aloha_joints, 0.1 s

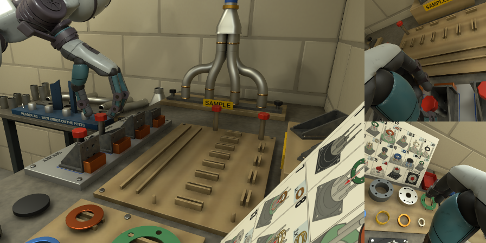R joints 137 34 -72 101 71 -97 63, 774 -60 322, 0 0 -100, 100 -1 0, 119, tips 21 -14 152, 30 130 154, 6 130 155. L joints 2 122 32 136 73 -84 121, 583 338 104, 0 -1 -100, -62 -78 1, 37, tips 22 -29 153, 34 -87 154, 9 -87 155. Torso joints 324. Base. Camera 1164 31 295, -66 68 -33, 71 70 2
[0.037, 2.136, 0.557, 2.379, 1.271, -1.467, 2.105, 0.31, 0.022, -0.029, 0.153, 0.034, -0.087, 0.154, 0.009, -0.087, 0.155, 2.384, 0.597, -1.260, 1.754, 1.233, -1.695, 1.092, 1.00, 0.021, -0.014, 0.152, 0.030, 0.130, 0.154, 0.006, 0.130, 0.155, 0.324, 0.000, 0.000, 0.000]

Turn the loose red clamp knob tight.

[-0.028, 2.260, 0.597, 2.307, 1.448, -1.584, 2.417, 0.31, 0.022, -0.029, 0.153, 0.034, -0.087, 0.154, 0.009, -0.087, 0.154, 2.385, 0.596, -1.260, 1.755, 1.234, -1.696, 1.094, 1.00, 0.021, -0.014, 0.152, 0.030, 0.130, 0.154, 0.006, 0.130, 0.155, 0.324, 0.000, 0.000, 0.000]
